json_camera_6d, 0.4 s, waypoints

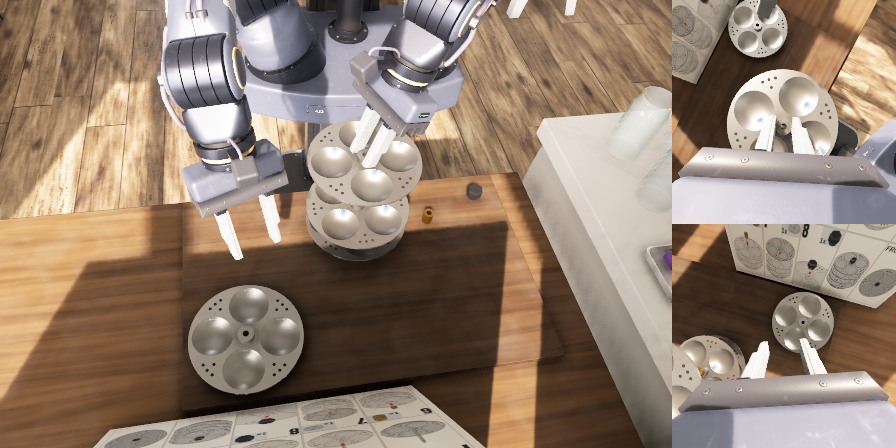R -105 21 671, 14 80 58, -86 39 -32, 44. L 42 -103 739, -36 68 64, -53 -71 46, 22. Base. Camera 754, 6 -56 -82
{"right": {"position": [-0.105, 0.021, 0.671], "rotation": [0.483, 0.459, -0.746, -0.864, 0.388, -0.321], "gripper": 0.044}, "left": {"position": [0.042, -0.103, 0.739], "rotation": [-0.768, 0.178, -0.616, -0.532, -0.713, 0.457], "gripper": 0.022}, "base": [0.000, 0.000, 0.000]}

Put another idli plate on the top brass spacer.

{"right": {"position": [-0.126, 0.113, 0.699], "rotation": [0.398, 0.493, -0.774, -0.912, 0.303, -0.276], "gripper": 0.044}, "left": {"position": [0.041, -0.098, 0.747], "rotation": [-0.766, 0.179, -0.618, -0.533, -0.715, 0.453], "gripper": 0.014}, "base": [0.000, 0.000, 0.000]}
